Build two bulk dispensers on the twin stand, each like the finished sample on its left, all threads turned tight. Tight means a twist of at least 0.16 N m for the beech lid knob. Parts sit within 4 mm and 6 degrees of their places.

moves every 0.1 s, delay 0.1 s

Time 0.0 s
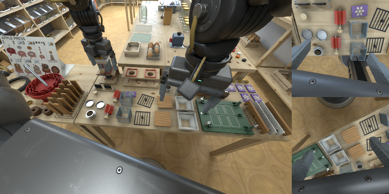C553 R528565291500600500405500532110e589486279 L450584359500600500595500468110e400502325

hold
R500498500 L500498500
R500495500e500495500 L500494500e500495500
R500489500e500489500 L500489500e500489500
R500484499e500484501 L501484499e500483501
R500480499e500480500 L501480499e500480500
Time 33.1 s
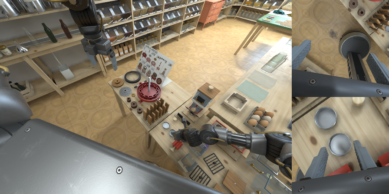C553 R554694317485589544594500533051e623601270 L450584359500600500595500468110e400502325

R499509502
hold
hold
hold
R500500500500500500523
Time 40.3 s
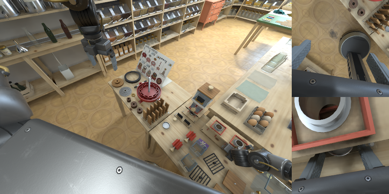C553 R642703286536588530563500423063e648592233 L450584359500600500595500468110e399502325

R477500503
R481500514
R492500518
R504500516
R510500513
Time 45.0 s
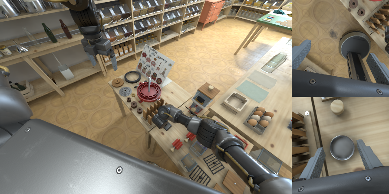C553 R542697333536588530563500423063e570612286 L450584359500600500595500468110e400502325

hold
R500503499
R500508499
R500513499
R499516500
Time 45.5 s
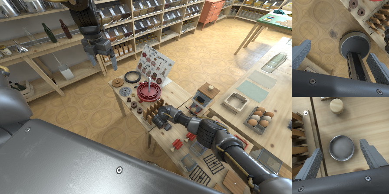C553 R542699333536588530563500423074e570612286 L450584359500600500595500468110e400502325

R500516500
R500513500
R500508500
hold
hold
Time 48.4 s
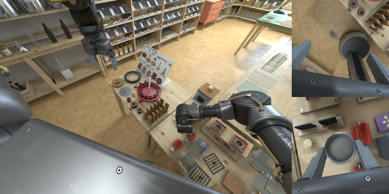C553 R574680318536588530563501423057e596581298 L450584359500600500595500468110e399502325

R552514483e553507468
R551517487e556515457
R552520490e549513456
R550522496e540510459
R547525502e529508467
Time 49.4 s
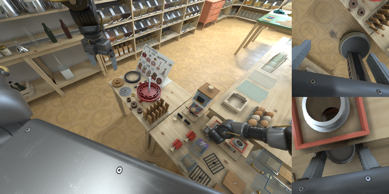C553 R621701314536588530563500422057e631589270 L450584359500600500595500468110e399502325

R503503504
hold
R500500500
hold
R500500500500500500510
R500500500500500500506
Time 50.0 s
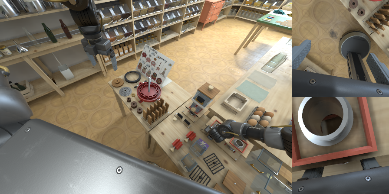C553 R624703316536588530563500423057e630590271 L450584359500600500595500468110e400502325

hold
hold
R496500497
R490500492
R483500489
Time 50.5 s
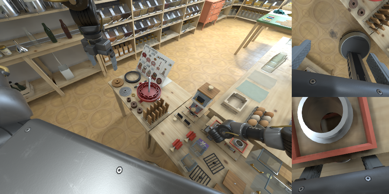C553 R623703315536588530563500423063e630590271 L450584359500600500595500468110e400502325

R478500488
R476500495
R478500508
R485500517
R497500517
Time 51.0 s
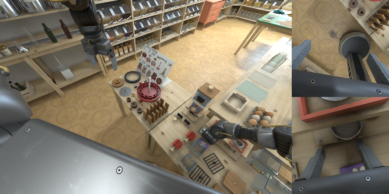C553 R612703315536588530563501423063e627593273 L450584359500600500595500468110e400502325

R507500514
R512500512
R513500510
R512499509
R508499507
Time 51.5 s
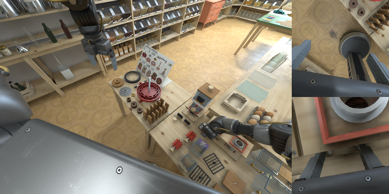C553 R615703322536588530563500423063e624593275 L450584359500600500595500468110e399502325

R504499504
hold
hold
hold
R496496496e500496503
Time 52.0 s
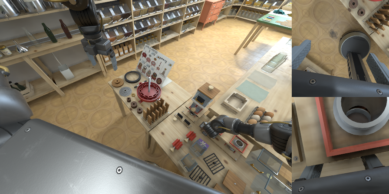C553 R617703323536588530563500423063e625592275 L450584359500600500595500468110e400502325

R491491493
R488487491
R486485488499500500500
R480479482496500504500
R475474476493500508500
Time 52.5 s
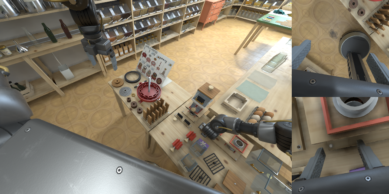C553 R611697318536589529563500423063e626590275 L450584359500600500595500468110e400502325

R472472470490499513500
R470472466487499516500
R469473462485499517500e515480493
R470476461485499516500e513483493
R474484464489499513500e510490492
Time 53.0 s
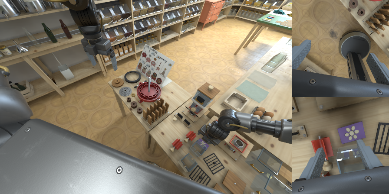C553 R596682301511599510565500424063e634581272 L450584359500600500595500468110e400502325

R479492470492500509500
R487502479495500505500
R494508489
R498507496
hold
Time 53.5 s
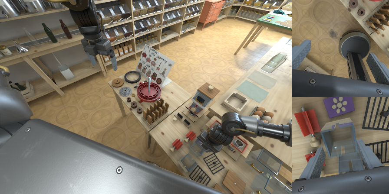C553 R589681289500600500565500424063e637580269 L450584359500600500595500468110e400502325

hold
R500500499
hold
hold
R500500500500500500527
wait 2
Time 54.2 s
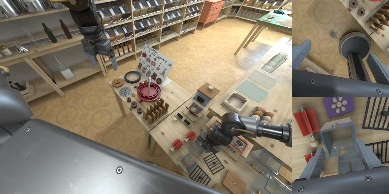C553 R588681289500600500565500424063e637580269 L450584359500600500595500468110e399502325

hold
hold
hold
R500504500
R500510500
R500517500
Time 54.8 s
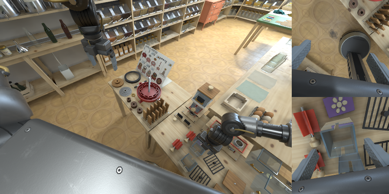C553 R588682289500600500565500424090e637581269 L450584359500600500595500468110e400502325

R501522500
R500522499
R500517499
R500510500
hold
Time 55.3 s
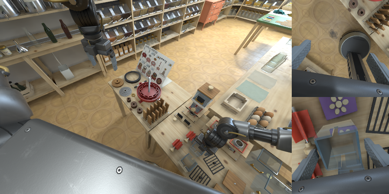C553 R588692289500600500565500424090e634587268 L450584359500600500595500468110e399502325

hold
R500500500
hold
R500500500500501500476
hold
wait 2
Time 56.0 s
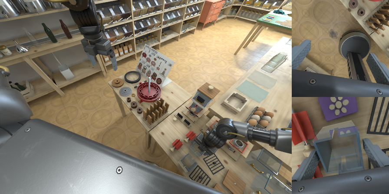C553 R588693289500600500564500424077e634588267 L450584359500600500595500468110e400502325

hold
hold
R500500499500500500495
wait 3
R501492500
R505484501
R516475502
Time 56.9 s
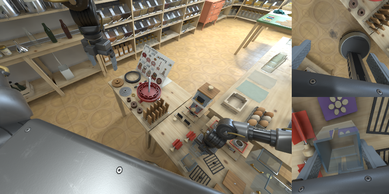C553 R589692289500600500565500424070e635587267 L450584359500600500595500468110e400502325

R527469502
R535468502
R540469503e523469480
R543471503e521470478
R544472503e519473476
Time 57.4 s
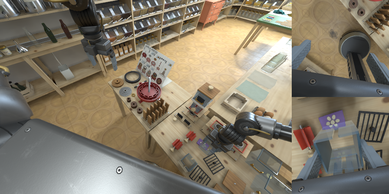C553 R603677290500600500564500424070e645574260 L450584359500600500595500468110e399502325

R545474504500501500500e516477476
R545476504e513480478
R547478504e511482479
R548481504e509484481
R548486504e506487486
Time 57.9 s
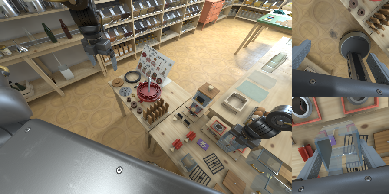C553 R628663292500600500564500423070e653562247 L450584359500600500595500468110e400502325

R547491503500501499500
R541501503
R531512502
R518516502
R507514501
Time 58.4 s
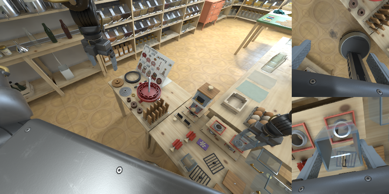C553 R650662294500600500563500422070e655559243 L450584359500600500595500468110e399502325

R501508500
hold
hold
R500499500
R500500500
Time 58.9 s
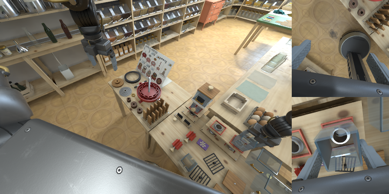C553 R652666294500600500563500423070e655562244 L450584359500600500595500468110e400502325

R500503500
R499507500
R499508500
R500508500
hold
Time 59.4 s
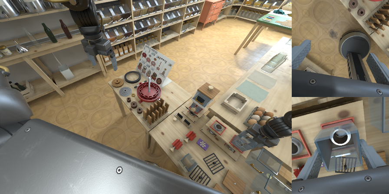C553 R652668295500600500563500422070e654563245 L450584359500600500595500468110e399502325

hold
hold
R499500500500500500520
hold
hold
R500500500
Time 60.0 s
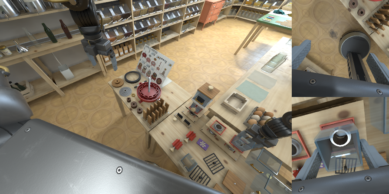C553 R652669295500600500563500422081e654564245 L450584359500600500595500468110e399502325

hold
hold
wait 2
R500493500
R500485500
R498480499
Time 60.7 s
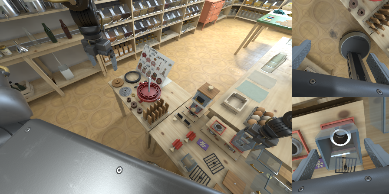C553 R652667295500600500563500423090e654563245 L450584359500600500595500468110e399502325

R493479497
R479483493
R464490489
R455498487500501501500
R450504485e499503503
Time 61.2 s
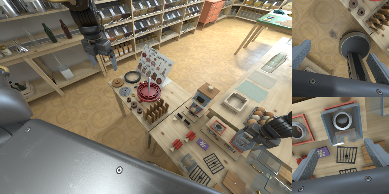C553 R641659291500600500563500422090e656559241 L450584359500600500595500468110e399502325

R449508485500501500500
R450509485500502500500
R449511485
R450513485500502501500
R450514485
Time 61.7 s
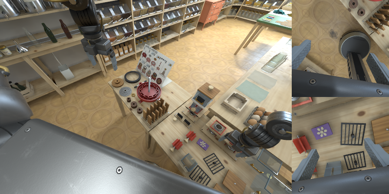C553 R614664283500600501561500421090e654563246 L450584359500600500595500468110e400502325

R450514485499502500500e483519531
R451515486499502500500e479521534
R451516486500502500500e475524534
R451517485e470528534
R453517486500501500500e466529533
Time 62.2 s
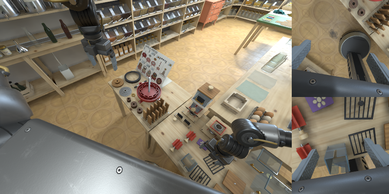C553 R588672275500600500558500418090e643575262 L450584359500600500595500468110e400502325

R456517486e466528530
R462516488
R473513492
R484510495
R493505497
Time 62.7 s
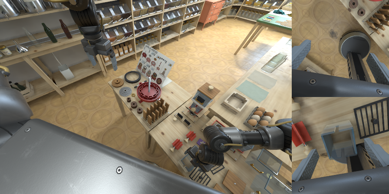C553 R568680269500600500557500418090e626589276 L450584359500600500595500468110e400502325

hold
hold
hold
R500507501
R500514501
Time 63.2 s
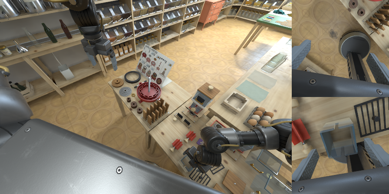C553 R567681268500600500557500418090e624591277 L450584359500600500595500468110e400502325

R500520500
R501522500500501501500
R501520499
R500514499
R500507500
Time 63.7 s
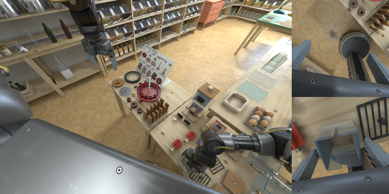C553 R567692268500600500557500418090e625597272 L450584359500600500595500468110e399502325

R500502500
hold
hold
R500500500500500500476
hold
hold
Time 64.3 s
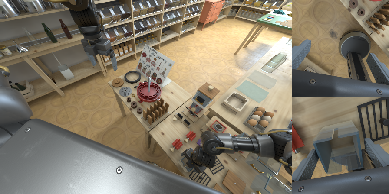C553 R567693269500600500557500418090e625598271 L450584359500600500595500468110e399502325

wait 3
R500500500500500500495
hold
hold
R501492501
R504484503
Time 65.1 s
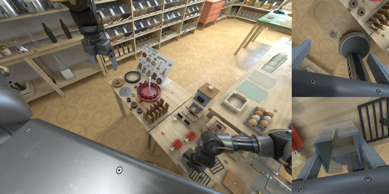C553 R567693269500600500557500418070e625598271 L450584359500600500595500468110e400502325

R514478511
R524475520e519469502
R531474526500499500500
R535476529500498500500
R536478530
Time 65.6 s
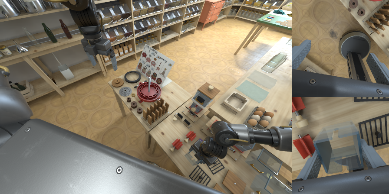C553 R578680278500600500557500418070e632586271 L450584359500600500595500468110e400502325

R536479530500498500500
R537480531
R538481531500498500500
R538482531
R538483531501498499500e507478497
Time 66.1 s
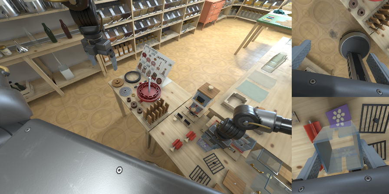C553 R598670295499600500560500420070e642572266 L450584359500600500595500468110e400502325

R538485532
R538486533500499499500
R539488532500499500500
R539491532500498500500
R536497529
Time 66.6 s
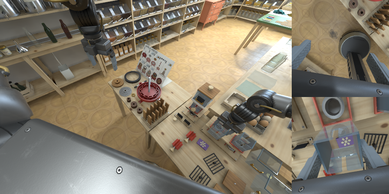C553 R619662312499600500562500422070e644563266 L450584359500600500595500468110e400502325

R530503525
R519508517
R510510508
R503507502
hold
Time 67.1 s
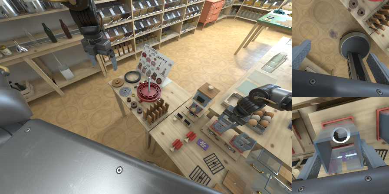C553 R630665321500600499563500422070e640564270 L450584358500600500595500468110e399502325

hold
hold
R501505500
R501510500
R500511500
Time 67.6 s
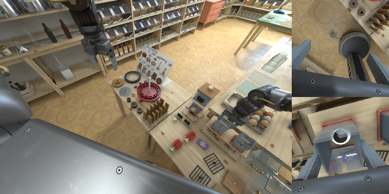C553 R630667322500600500563500422070e640565271 L450584359500600500595500468110e400502325

R499510500
R500506499
hold
hold
hold
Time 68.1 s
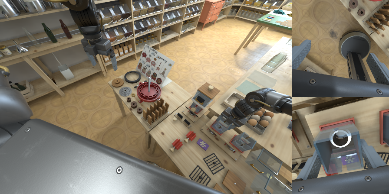C553 R630670322500600500563500422070e639568271 L450584359500600500595500468110e400502325

R500500500500500500520
hold
hold
hold
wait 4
R500492500
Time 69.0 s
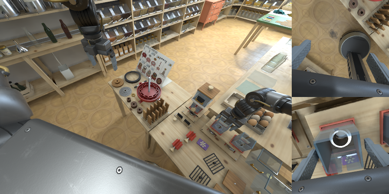C553 R630671322500600500563500422090e639568271 L450584359500600500595500468110e400502325

R500484500
R499478500
R495478498
R484481494e504486498
R470488490
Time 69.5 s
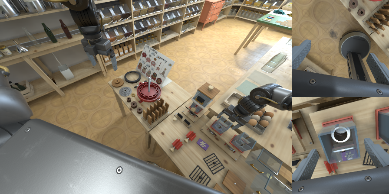C553 R629662322500600500563500422090e641563270 L450584359500600500595500468110e399502325

R458499486
R451509483
R449516483
R450520484
R451524484
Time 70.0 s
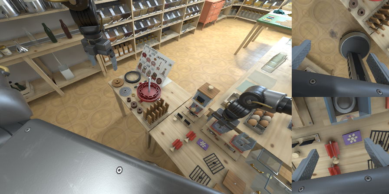C553 R608663314500600500563500422090e639564272 L450584359500600500595500468110e400502325

R453526484
R454529484e478525516
R457532485e475526516
R463533487
R470533490
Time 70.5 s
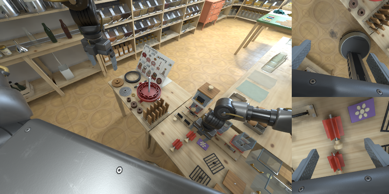C553 R583678305500600500563500422090e628577280 L450584359500600500595500468110e400502325

R481527494
R491519497
R498510499
hold
hold
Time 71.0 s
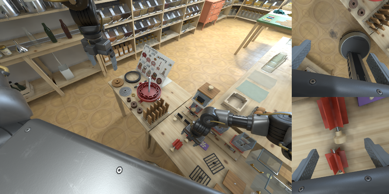C553 R574690302500600500563500422090e621588281 L450584359500600500595500468110e400502325

hold
R500508501500500500470
R500518501
R500525499
R500527499
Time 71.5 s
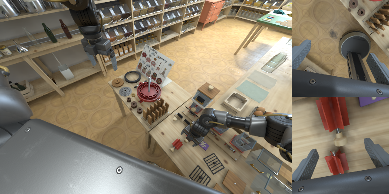C553 R574694303500600500563500422089e620590281 L450584359500600500595500468110e400502325

R500524499
R500518500
R500509500
R500503500
hold
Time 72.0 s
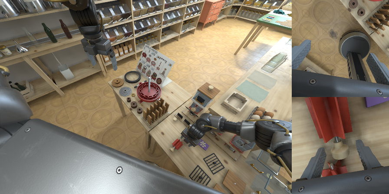C553 R574705302500600500563500422060e616597279 L450584359500600500595500468110e400502325

hold
R500500500500500500462
hold
hold
hold
hold
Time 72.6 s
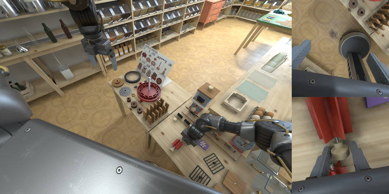C553 R574705302500600500563500422032e616597279 L450584359500600500595500468110e400502325

hold
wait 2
R500491500
R500480500
R503465499e513477504
R506453498e517469504
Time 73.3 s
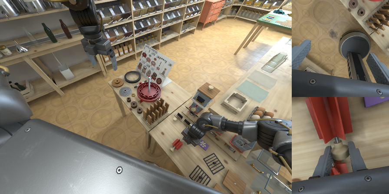C553 R574701302500600500563500422030e618595279 L450584359500600500595500468110e400502325

R511448497e521465501
R515448496e523463498
R522450494
R529453492
R536459490
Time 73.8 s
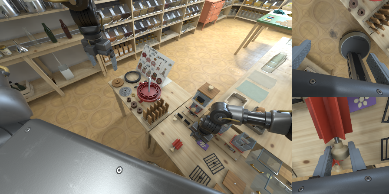C553 R580675301500600500563500422030e630577279 L450584359500600500595500468110e400502325

R542466489
R547473487
R549478486
R551485486e526481459
R552491486
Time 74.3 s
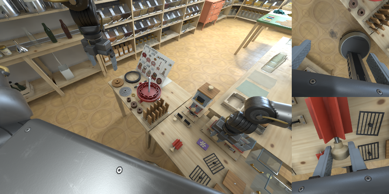C553 R603658295500600500563500422030e647562261 L450584359500600500595500468110e399502325

R553496486
R552500486
R550504487
R544508488
R531509491
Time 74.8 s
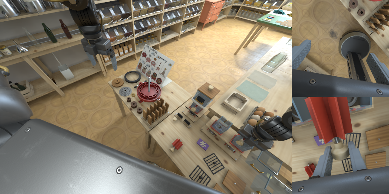C553 R631656288499600500563500422030e656558241 L450584359500600500595500468110e399502325

R518508495
R508504498
R502501500
hold
hold
